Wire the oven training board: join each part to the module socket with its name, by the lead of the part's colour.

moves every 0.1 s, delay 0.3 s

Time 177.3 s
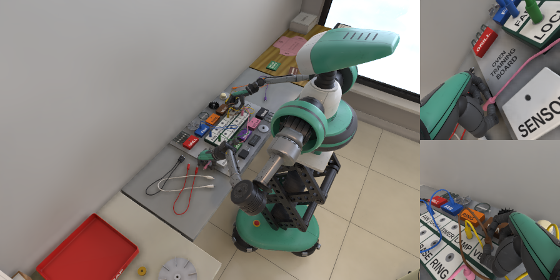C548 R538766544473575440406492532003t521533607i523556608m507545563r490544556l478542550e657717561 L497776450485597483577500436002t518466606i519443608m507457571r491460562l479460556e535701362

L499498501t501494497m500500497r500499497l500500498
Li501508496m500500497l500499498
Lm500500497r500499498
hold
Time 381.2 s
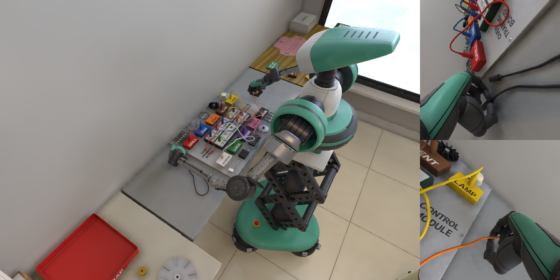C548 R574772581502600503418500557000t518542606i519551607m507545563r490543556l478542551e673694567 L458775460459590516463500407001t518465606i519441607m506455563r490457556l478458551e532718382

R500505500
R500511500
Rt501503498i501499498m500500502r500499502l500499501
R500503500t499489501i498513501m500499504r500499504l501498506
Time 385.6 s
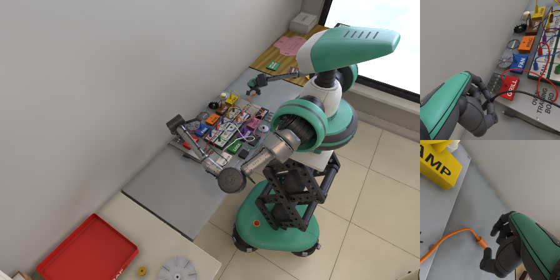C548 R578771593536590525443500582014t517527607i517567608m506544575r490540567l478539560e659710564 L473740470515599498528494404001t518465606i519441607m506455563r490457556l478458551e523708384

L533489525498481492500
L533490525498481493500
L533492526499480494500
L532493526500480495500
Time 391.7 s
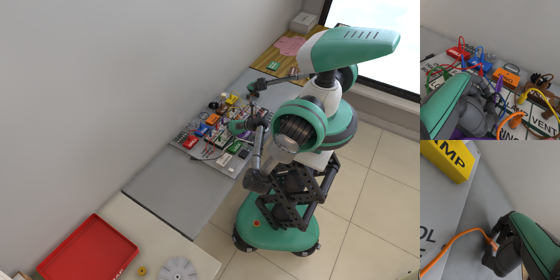C548 R577778593535590526441500581003t517533607i518559608m506543574r490540566l479539560e658713563 L533765515486571569598498522001t519464605i520441608m506455563r490457556l478458551e551739403

R500497500t500507496i501493496m500500497r500500497l500500498
R500494500t500503498i501496498m500500497r500500497l500500498
R499494500t500502499i500497499m500500497l500500498
Rm500500497r500501497l500501498
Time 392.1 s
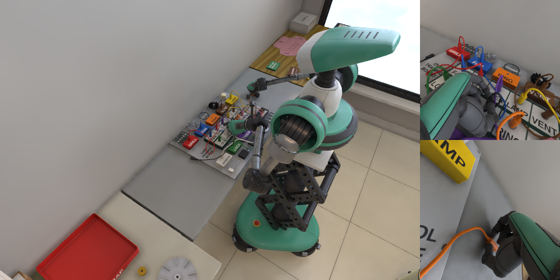C548 R578778593535590526441500581001t518535606i519558607m506544569r490540562l479539555e658713563 L533765515486571569598498522001t519464605i520441608m506455563r490457556l478458551e551739403

Rm500500497l500501498
Rt500504499i501495498m500500497
Rm500501498r499501499l500501499
L501504498t499491496i500510495
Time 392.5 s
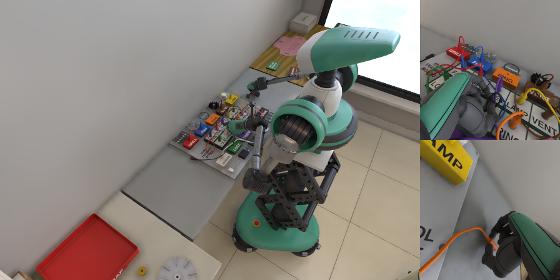C548 R577777593535590526441500581002t518534606i518558607m506544566r490540558l479540553e658712563 L533765515486571569598498522001t519464605i520441608m506455563r490457556l478458551e551739403

L501503498t499496498i500505497m500501504r500500503l500500502
Rr500501499l500501499 L500502499495499498500t498503501i499499499m500500506r500503505l501503505
L500502500489499497500t498505502i499497500m500502508r500502505l501503507
L499501501484500497500t498505502i499496500m500500509
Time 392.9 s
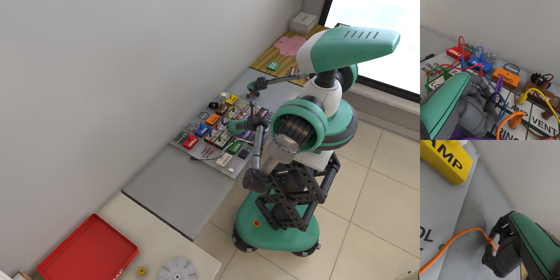C548 R577777593535590526441500581002t517534606i518558608m506544563r490541557l478541552e658712563 L533764515486571569598498522002t519464605i519440608m506455563r490457556l478458551e551739403

L499500501482501496500t499504501i499497501m500499508r500500502l500500504
L499497501482500496500t499502500r500500502l500500502e494498526
L499493501482500496500r500500502
L499488502482500496500i500501499r500500502
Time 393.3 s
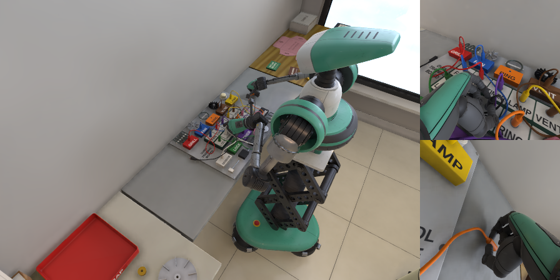C548 R577777593535590526441500581002t517534606i518558608m506545563r490542556l478542551e658712563 L533765515488581557597499522007t518469607i518437608m506457574r490459562l479461558e551739410

L499484502482500496500m499500500r500500502
L500485501484501497500i500501500
L500492500488501498500t500499500m500500498
L500497500493500499500
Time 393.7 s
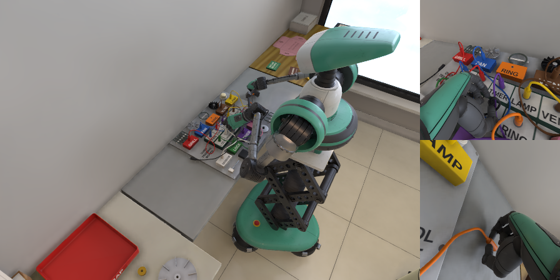C548 R577777593535590526441500581002t517534606i518558608m506545563r490542556l478542551e658712563 L533763514493594535597499523009t517470606i518436608m506456577r490460565l479461560e549738422

L500500500497500499500
hold
L500500500
hold
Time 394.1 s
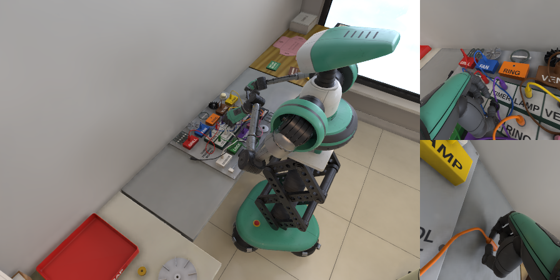C548 R577777593535590526441500581002t517534606i518558608m506545563r490542556l478542551e658712563 L533760514495598521598500522008t517470606i518437608m506456575r490460566l479461560e549737427

L500499500499500500500t500498500i500502500
L501498499496500499500t500498499i500502499m500501499
L501497499493500498500t501495498i501505498m500500497r500500498l500500498e515504512
L501499500490500498500t500496500i500504500m500500499r500500501l501500500e533510516
L501503500490500498500i500503501m500500501r500500501e539510517
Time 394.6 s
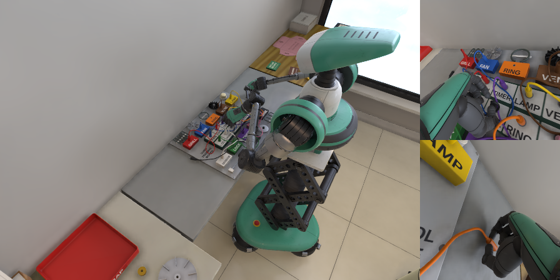C548 R577777593535590526441500581002t517534606i518558608m506545563r490542556l478542551e658712563 L533759514496598518598500522006t517468606i518438608m506456575r490460566l479461560e549736429

L501504500493500499500t500498501l500500501
L500505500t500501499i500502499
L499505499t500496498i501506497m500500498r500500498l500499498
L500505499t500501500i500501500m499500500r499500500l500499500
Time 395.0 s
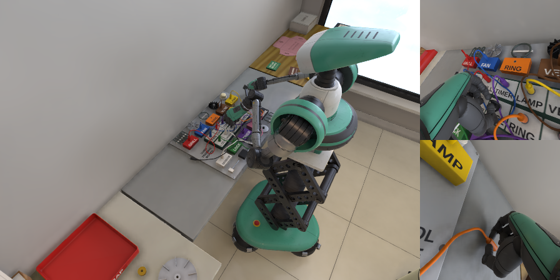C548 R577777593535590526441500581002t517534606i518558608m506545563r490542556l478542551e658712563 L534760513499600506598500522000t517464606i518442608m506457574r490460566l479461560e560739434

L500507499t501497499i501503499m500500499r500500499l500500499
L501511500m500500497r500500497l500500497
L501515499t500497499i500503499l501500497
L501517499m500500497r500500497
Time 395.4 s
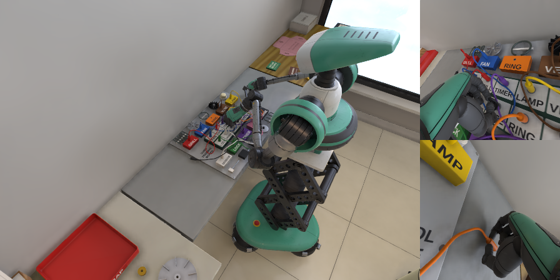C548 R577777593535590526441500581002t517534606i518558608m506545563r490542556l478542551e658712563 L533761513499600506598500522000t517463605i519445607m506457573r490460565l479460559e560740434

L500517498t500495500i500505500m500500497r500500497l501499498
Lt501492499i501507499m500500497l500500498
Li501509499m500500497r500500497l500500498
Lt501491498m500500497r500499497l500500498
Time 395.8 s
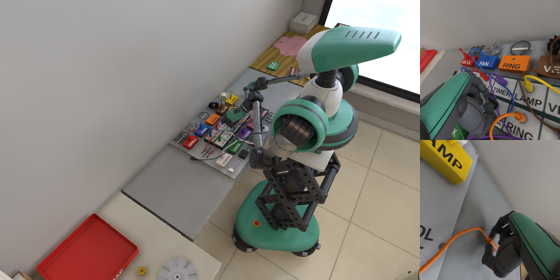C548 R578776593535590526441500581002t517534606i518558608m506545563r490542556l478542551e658712563 L533763514498600507598501522000t518463603i519444604m506457570r490460562l479460556e561740433

R499500501 Lm500500497l500499498
L500517498i501509498r500499498l500499498
L500519498m500499498
L501520498
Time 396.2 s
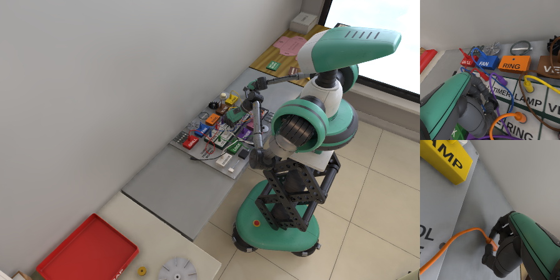C548 R578777593535590526441500581002t517534606i518558608m506545563r490542556l478542551e658712563 L533763514498600508598501522000t518463603i519444604m506456565r490459558l479460553e561740433

L501520498m500499499r499499499l500499499
hold
hold
L500522498
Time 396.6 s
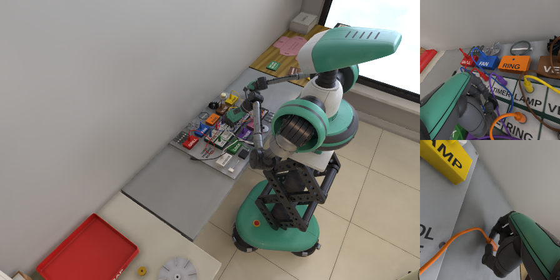C548 R578776593535590526441500581002t517534606i518558608m506545563r490542556l478542551e658712563 L533763514497600508598501522000t517463602i519444604m506456563r490459557l478459551e561740433

L500524498
L501524497
hold
hold
L500521501
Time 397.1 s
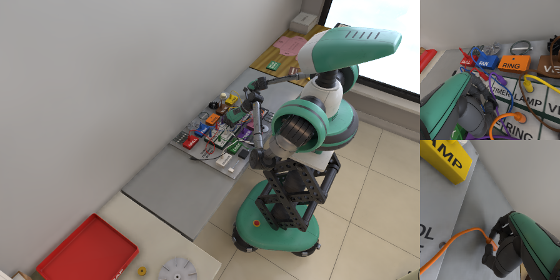C548 R578776593535590526441499581002t517534606i518558608m506545563r490542556l478542551e658712563 L533764513497600508598501522000t516462601i519443603m506455563r490458556l478458551e561740432

hold
R497495499499499500500t501507497i501493496r500501500 L500518501t501496500i501505500
R495484495498498501500e503491505 L500512501t500500501i500501500
R494474492497495504500e510483508 L500507501t500501500i500500501
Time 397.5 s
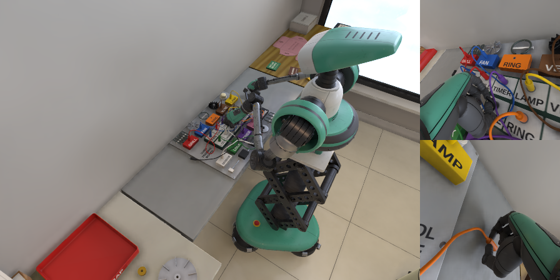C548 R578776593535590526441499581002t517534606i518558608m506545563r490542556l478542551e658712563 L533764513497600508598501522000t516462601i519443603m506455563r490458556l478458551e561740432

R495470491494491509500i502492496 L500504501t500503502i500499501
R497469491491489511500t501508497 L500501500t500504503
R498469492490487512500t501510496i502490495 L502499497t500504502i499497502
R498470492490487512500t501511494i501489493 L500495494t500510504i498490504m500501504r500500503l500501503
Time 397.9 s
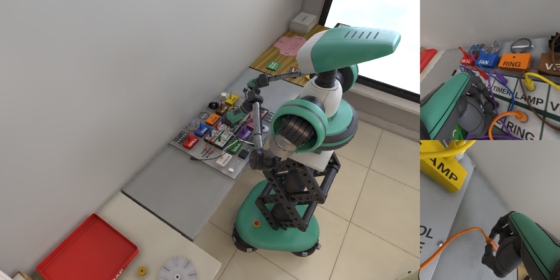C548 R576769590530592525438499578002t518534606i518558608m506545563r490543556l478542551e660709565 L533764513498600507598500522000t516463600i519443602m506455563r490458556l478458551e561740432

R497472491489487512500t502513493i502487492 L496488492t501510504i498489504m500502507r500501504
R496476491489487512500t502515492i503486491 L490477489500501500500m500502507r500502507l501502506e502501498
R495481492489487512500t502516491i504485490 L486467486500503502500m500500506l500501503e510503498
R494488493488487511500t501516491i503485490 L486466485500507504500i500500501m500499504r500500504l500500503e509504495
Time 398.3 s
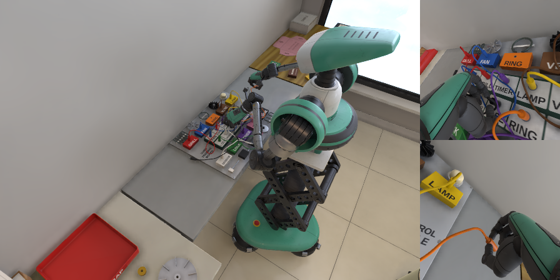C548 R574756586508599515424497565002t518534606i518558608m506545563r490543556l478542551e673690568 L533762511499600506598500522012t516472605i518434606m506457567r490458559l478459553e561740431

R492493494488487511500 L488472487500513507500i500500501m500499503r500500502l500500502e498502487
R489497493488487511500 L490480491500517508500r500500502e488501479
R484498491487488510500 L491485493499518509500r500500502
R478498486487489510500t502513493i502486491 L493489494499518509500l501500501
